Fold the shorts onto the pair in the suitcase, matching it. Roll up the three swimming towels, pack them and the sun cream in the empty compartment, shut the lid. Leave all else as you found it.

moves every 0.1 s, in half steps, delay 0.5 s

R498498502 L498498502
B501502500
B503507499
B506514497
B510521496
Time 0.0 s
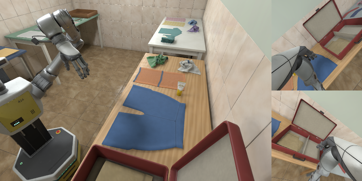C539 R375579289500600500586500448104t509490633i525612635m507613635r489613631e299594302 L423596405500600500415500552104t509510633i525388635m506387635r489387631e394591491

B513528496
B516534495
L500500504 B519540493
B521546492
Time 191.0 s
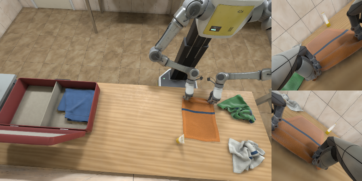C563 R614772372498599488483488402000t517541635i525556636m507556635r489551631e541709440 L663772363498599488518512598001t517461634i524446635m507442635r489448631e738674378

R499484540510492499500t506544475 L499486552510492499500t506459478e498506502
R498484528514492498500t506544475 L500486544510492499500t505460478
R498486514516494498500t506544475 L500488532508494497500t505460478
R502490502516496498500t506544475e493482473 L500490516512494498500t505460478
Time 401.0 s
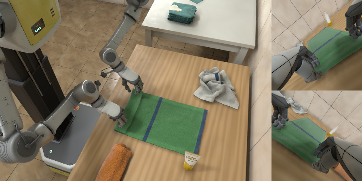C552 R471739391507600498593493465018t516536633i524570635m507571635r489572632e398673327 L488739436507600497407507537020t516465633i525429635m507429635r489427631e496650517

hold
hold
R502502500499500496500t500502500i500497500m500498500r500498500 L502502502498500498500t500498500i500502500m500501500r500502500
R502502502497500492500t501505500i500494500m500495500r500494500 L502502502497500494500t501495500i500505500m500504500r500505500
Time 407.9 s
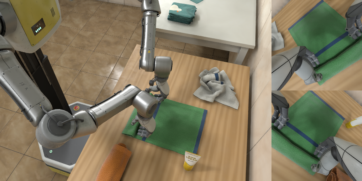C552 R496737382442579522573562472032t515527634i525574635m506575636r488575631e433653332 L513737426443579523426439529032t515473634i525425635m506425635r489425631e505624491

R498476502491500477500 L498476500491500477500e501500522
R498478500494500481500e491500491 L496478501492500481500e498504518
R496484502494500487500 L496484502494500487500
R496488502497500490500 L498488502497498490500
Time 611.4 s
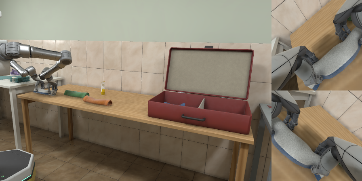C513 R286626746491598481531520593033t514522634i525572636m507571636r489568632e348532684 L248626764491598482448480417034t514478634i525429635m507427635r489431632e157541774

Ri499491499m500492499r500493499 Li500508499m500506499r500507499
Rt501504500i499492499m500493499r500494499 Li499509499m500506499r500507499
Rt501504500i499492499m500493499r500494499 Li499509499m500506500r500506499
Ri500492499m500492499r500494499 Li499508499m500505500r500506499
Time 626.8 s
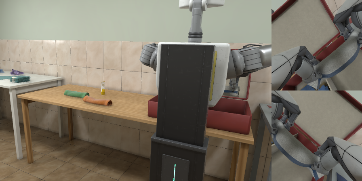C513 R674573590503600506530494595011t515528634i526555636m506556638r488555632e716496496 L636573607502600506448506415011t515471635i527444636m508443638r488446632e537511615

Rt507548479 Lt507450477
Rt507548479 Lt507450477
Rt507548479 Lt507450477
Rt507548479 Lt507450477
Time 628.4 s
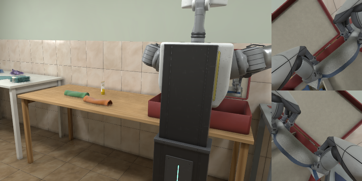C513 R678574590504600507530492595011t515528634i526555636m506556638r488555632e720497494 L640574607503600507448508415011t515471635i527444636m508442638r488446632e542512613

R523534525515500494500t506548478 L521534526514502490500t507451477e515532494
R517536525515500494500t506548478 L515536527515500492500t507451477e511538493
R513538526515502492500t506548479m499481489 L513538528515500492500t507451477e509540494
R511540528515500492500t506548479 L511540528513500493500t507451477e509538494
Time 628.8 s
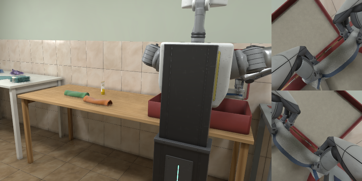C513 R685579594507599514531484594011t515528634i526555636m506556638r488555633e721503493 L647578612506599514447515417011t515470635i527444636m508442638r488446632e546517612

R511544526513500495500t506548479e494552518 L509546529511500493500t507451477e506542492
R510544524513500495500t506547479e492550517 L509546527513500493500t507451477e506546490
R510546522513500495500t506547479 L508548523513502493500t507451477e510544489
R507548519513500495500t506547479 L507550519513502493500t507451477
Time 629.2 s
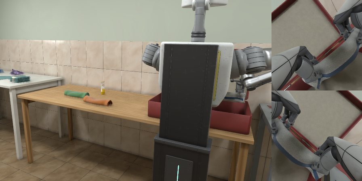C513 R691587601512596525530473591011t515528634i526556636m506557638r488555633e722512495 L653587619511596525448527419011t515470635i527444636m508442639r488445632e550524611

R506550515511500495500t506547479 L506550515511500493500t507451477
R505550511509500496500t506547479 L503552514509500494500t507452477
R502550510507500496500t506547479e486550512 L503552512507500494500t507452477e510542483
R502548510507500496500t506547479e485546512 L501550510507500496500t507452477e512538482
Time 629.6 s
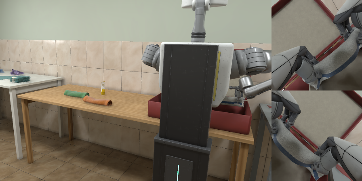C513 R694598608516593532529464589011t515529634i526556636m506557638r488555633e721523498 L656597626515593533449536422011t515470635i527444636m508442639r488445632e552532609

R501542506507500496500t506547479e485544508 L499544504505500497500t507452477e511534485
R499536502506500499500t506547479 L499536502505500497500t507452477
R498498499500500500500t506547479 L498496499500500500500t507452477
Rt506547479 Lt507452477m497521488
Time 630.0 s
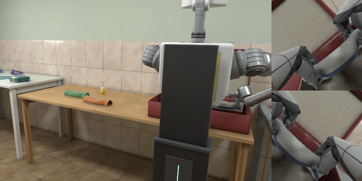C513 R696609611518591538528458586011t515529634i526556636m506557638r488555633e719535500 L658609630518591538450542424011t515469635i527443637m508441639r488445632e553542606

Rt506547479 Lt507452477
Rt506547479 Lt507452477
Rt506547479 Lt507452477
Rt506547479 Lt507452477
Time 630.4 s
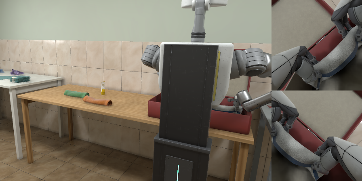C513 R696615612520589540527455585011t515529634i526556636m506557638r488555633e717541501 L659617631520589541451545426011t515469635i527443637m508441639r488445632e555549603

R498496499500500500500t506547479 L498498499500500500500t507452477
R498498499496500501500t506547479 L498498499496500501500t507452477
R498498499493500504500t506547479 L498498499492500502500t507452477
R497500497487500507500t506547479 L495500497487500505500t507452477
R497506495485500508500t506547479 L495504497483500506500t507452477
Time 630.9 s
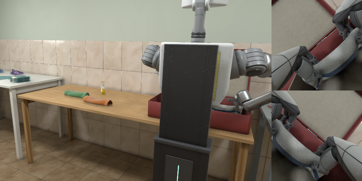C513 R697615613519590540528456585011t515529634i526556636m506557638r488555633e717541501 L659615631519590540450544425011t515469635i527443637m508441639r488445632e555547604

R497510495483500506500t506547479 L495508497483500506500t507452477e507486502
R497514495483500506500t506548478 L495512497485500508500t507451477
R497514497487500505500t506548478 L497512497487500505500t507451477
R497510497493500504500t506548479 L497510497491500504500t507451477
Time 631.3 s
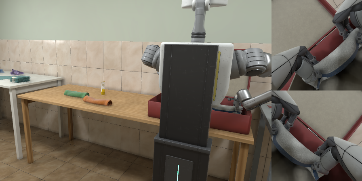C513 R696615613517592535529461587011t515529634i526556636m506557638r488555633e717539502 L659616631517592535449539423011t515469635i527443637m508441639r488445632e555546604

R498502499t506548479 Lt507451477
Rt507548479 L496500499t507451477
Rt507548478 Lt507451477
Rt507548478 Lt507451477
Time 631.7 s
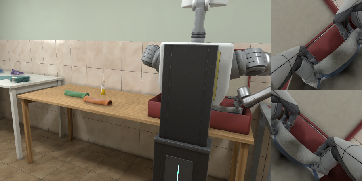C513 R696618611512596525530473591011t515528634i526555636m506556638r488555632e717535505 L658618630512596525448528419011t515470635i527444636m508442639r488446632e556544605

Rt507548478 Lt507451477
Rt506548479 L498498499t507451478
R498498499498500500500t505542484i493479490m499487492r500497498 Lt505457482i493522489m498514491r501502498
R497498497t501519495i498502499m501509499r500509500 L495498497498500500500t501481494i498497500m499493498r500491500
R497498497t498492500i500525501m501528499r500528500 Lt498509499i499475500m499478499r500471501
Rt497482500i499528500m501528499r501531499 Lt497519500i501470499m500472498r500468500
R497498497498500500500t497479500i498528497m500520497r501525498 L497500497t496523499i498474496m499476496r501474498
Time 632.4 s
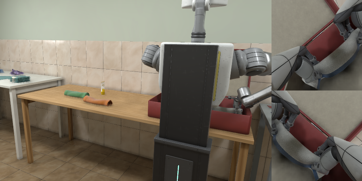C513 R696620611510597522531476592011t515528634i526555636m506556638r488555632e716535506 L658620629510597521447523418011t515470635i527444636m508442638r488446632e556544605

Rt498486499m500511498 L497500497498500500500t498515499i498485497m500487497
Rt500497499i499506498m500504498r500504499 Lt499504499i498496499m500496499r500497499
R497500497498500500500t500501500i500499500m500502500 Lt500498500i500501501m500501501
Rt500502500r500499500 L497498497498500500500
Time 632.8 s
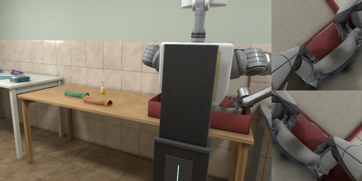C513 R696620611510597521531477592016t515529634i527561637m506563638r488562633e716534506 L658620629510597520447522418016t515469635i526438638m507435638r488439632e556544605

hold
R495498497t500501500 L497498497
R495498497498500500500 L495500497498500500500
R497498497
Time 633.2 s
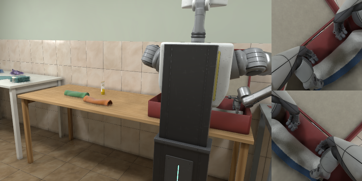C513 R696620610509598520531478593065t512510634i525592635m507590635r489591631e716534506 L658620629510598519447521418066t512491634i524408634m506409634r489409631e556544605

hold
R498500499498500500500 L497498497
R497500497 L497498497498500500500
hold
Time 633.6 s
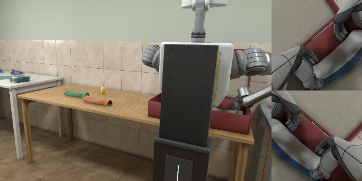C513 R695620610509598519531479593062t512511634i525590635m507590635r489590631e716534506 L658620628509598518447521418062t512488634i525410635m506410635r489410631e556544605

L498498499
R498498499498500500500 L497500497
hold
hold
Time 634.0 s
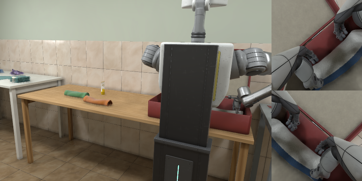C513 R695621610508598518531481593062t512512634i525590635m507590635r489590631e716533506 L657621628509598518447520418062t512488634i525410635m506410635r489410631e556544605

hold
R498492499e499492504 L498492499
R497482497e500486506 L496484499
R497472497e501482504 L496472499498500500500
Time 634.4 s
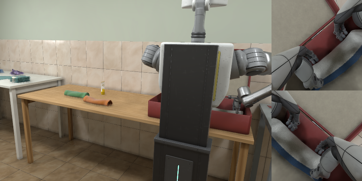C513 R695621609508598517531482593062t512512634i525590635m507590635r489590631e716533507 L657621628509598517447519417062t512488634i525410635m506410635r489410631e556544605

R495464497e502476501 L495462497
R497454497e505468497 L497452495
R497446495e505462497 L497446495
R494442493496500501500e504456499 L494442493499500502500
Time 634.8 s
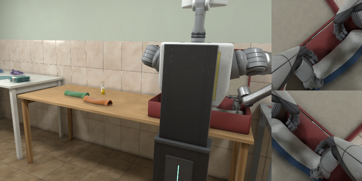C513 R695620609508598517531482593062t512512634i525590635m507590635r489590631e716532507 L657620627509598517447519417062t512488634i525410635m506410635r489410631e556543605

R491442490495500503500e502448501 L494442491495500503500
R492442485493500504500e502446500 L492444485493500504500e501478506
R489444482490500502500 L489444482491500504500e494456508
R486446477490500502500 L486446479491500504500e496444507
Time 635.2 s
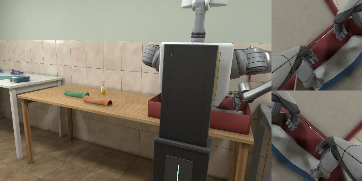C513 R695612609508598517531482593062t512512634i525590635m507590635r489590631e718526506 L657612627508598516447518417061t512488634i525410635m506410635r489410631e554538607

R485446473491500504500 L485444473493500504500e493450506
R484448469493500504500 L483448467493500504500e491460504
R481448466493500504500 L481450466491500504500e495460505
R481454466490500502500 L481454468493500504500e495464503
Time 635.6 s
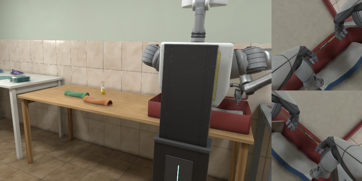C513 R694599606506599512532486594062t512512634i525590635m507590635r489590631e719515504 L656600624506599512447513416061t512488634i525410635m506410635r489410631e553530609

R484462469492500502500 L484460469493500504500e494474501
R486470477494500501500 L486468477495500503500
R489480480494500501500 L489480480497500503500
R491484490 L493486487
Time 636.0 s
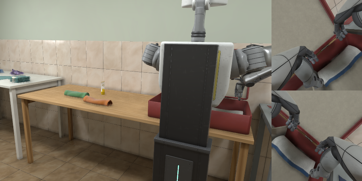C513 R691588600503600507532493594062t512512634i525590635m507590635r489590631e719503501 L653588618504600506446507416061t512488634i525410635m506410635r489410631e551519611

R495494495
hold
hold
hold
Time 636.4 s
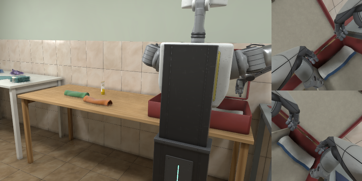C513 R687581593501600502532498595062t512512634i525590635m507590635r489590631e719496496 L649581612501600501446502416061t512488634i525410635m506410635r489410631e549513611

hold
hold
R496496499
L496498499
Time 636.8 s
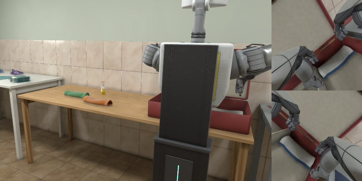C513 R687580593501600501532499595062t512512634i525590635m507590635r489590631e719495496 L649580611501600501446501416061t512488634i525410635m506410635r489410631e549512611

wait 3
B500501500
B500504500
B500509500
B500513500
B500517500
B500521500
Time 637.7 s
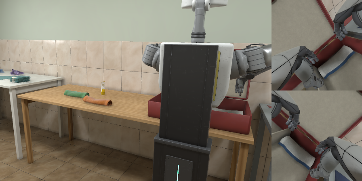C513 R687580593501600501532499595062t512512634i525590635m507590635r489590631e719494496 L649580611501600501446501416061t512488634i525410635m506410635r489410631e549512612

B500525499
B500530499
B500534500
B500537500
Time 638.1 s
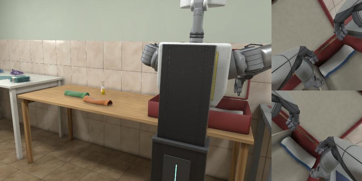C513 R684580594500600501532499595062t512512634i525590635m507590635r489590631e716494497 L646580612501600501446501416061t512488634i525410635m506410635r489410631e545512613

B500540500
B500544500
B500547500
B500551500
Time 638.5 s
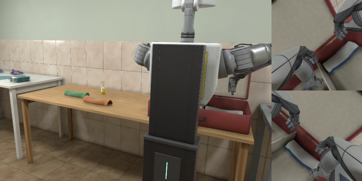C513 R674580598501600501532499595062t512512634i525590635m507590635r489590631e706494502 L636580617500600501446501416061t512488634i525410635m506410635r489410631e536512618

B500554500
B500557499
B500559499
B500561500
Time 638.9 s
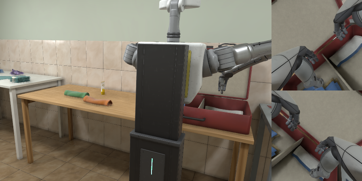C513 R658580606501600501532499595062t512512634i525590635m507590635r489590631e690494509 L620580624501600501446501416061t512488634i525410635m506410635r489410631e520512625

B500564500
B500566499
R496498499 B500568499
B500570500
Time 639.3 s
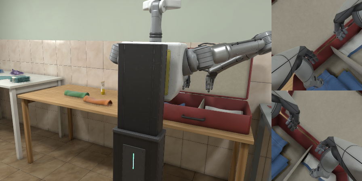C513 R636580616501600501532499595062t512512634i525590635m507590635r489590631e668494519 L598580634501600501446501416061t512488634i525410635m506410635r489410631e498512635

B500572500
B500572500
B500573500
B500574499
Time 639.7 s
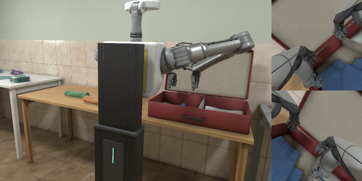C513 R611580627501600501533499595062t512512634i525590635m507590635r489590631e643494530 L573580646501600501446501416061t512488634i525410635m506410635r489410631e473512647

B500574499
B500574500
B500574500
B500575499
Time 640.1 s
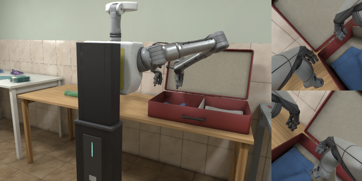C513 R582580641501600501533499595062t512512634i525590635m507590635r489590631e614494543 L545580659501600501446501416061t512488634i525410635m506410635r489410631e445512660

B501574499
B501573500
B500571500
B500570500
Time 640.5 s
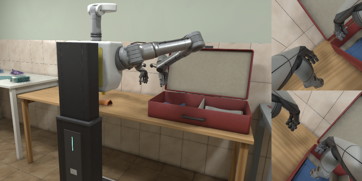C513 R553580654501600501533499594062t512512634i525590635m507590635r489590631e585494557 L515580673501600501446501416061t512488634i525410635m506410635r489410631e415512674

B500569500
B500568499
B500565499
L498498499 B500563500
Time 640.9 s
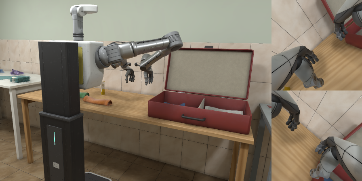C513 R527580666501600501533499594062t512512634i525590635m507590635r489590631e555494571 L489580685501600501445501416061t512488634i525410635m506410635r489410631e386512688

B500561500
B500558499
B500555499
B500552500
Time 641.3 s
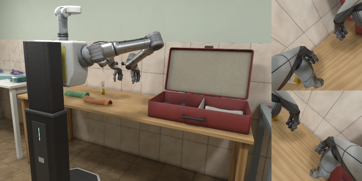C513 R496580681501600501533499594062t512512634i525590635m507590635r489590631e527494584 L458580700501600501445501416061t512488634i525410635m506410635r489410631e358512701

B500550500
B500546500
B500542500
B500539500
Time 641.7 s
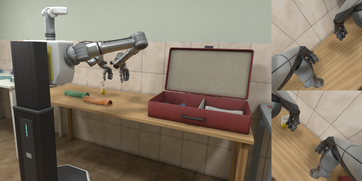C513 R474580691501600501533499594062t512512634i525590635m507590635r489590631e503494595 L436580710501600501445501416061t512488634i525410635m506410635r489410631e334512713

B500535499
B500532500
B500528500
B500523500
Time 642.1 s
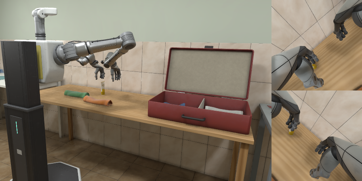C513 R451580702501600501533499594062t512512634i525590635m507590635r489590631e483494605 L414580721501600501445501416061t512488634i525410635m506410635r489410631e314512723

B500519500
B500515500
B500511500
B500507500
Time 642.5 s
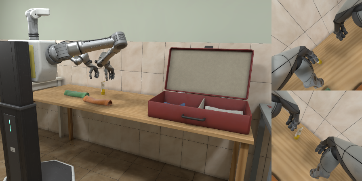C513 R439580708501600501533499594062t512512634i525590635m507590635r489590631e468494611 L401580727501600501445501416061t512488634i525410635m506410635r489410631e300512729

hold
hold
hold
R486504502t499497500i500503500m500503500r500504500 L486504502t499503500i500497500m500497500r500497500
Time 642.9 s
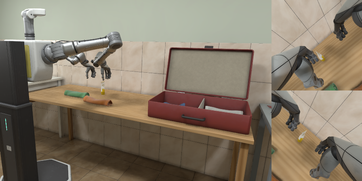C513 R429580713501600501533499594062t512512634i525590635m507590635r489590631e460494615 L391580731501600501445501416061t512488634i525410635m506410635r489410631e292512733

R470512505t499493500i500507500m500507500r500507500 L471512507t499507500i500493500m500493500r500493500
R455520511t498490500i500510500m500510500r500510500 L456522513t498510500i500490500m500490500r500490500
R446528514501502498500t498489500i500511500m500511500r500510500 L446530514502500500500t498511500i500489500m500489500r500489500
R434538517 L435536519504502499500
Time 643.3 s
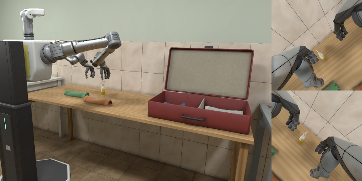C513 R427580713501600501533499594062t512512634i525590635m507590635r489590631e459494616 L390580732501600501445501416061t512488634i525410635m506410635r489410631e290512734

R422544520504500499500e479542569 L425542521e430524510
R417544521504500499500e472544575 L419546521501500498500e424524509
R417546521e467548574 L417546521501500498500e420528504
R417546521502500500500e463552573 L417546523502502500500e424530501
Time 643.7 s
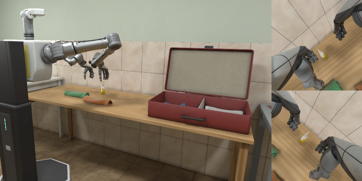C513 R423582715501600501533499594074t511506634i525596635m507597635r489597631e458497620 L385583734501600501445501416074t511494634i525404636m506404636r489403631e285514735

R419546521504502499500e458554571 L419546523e423526497
R421544520504502499500e453554568 L419548521502500500500e428526494
R421544520504500499500e450552564 L421544522502500500500e427526490
R430538518 L431540520502502500500e437520489
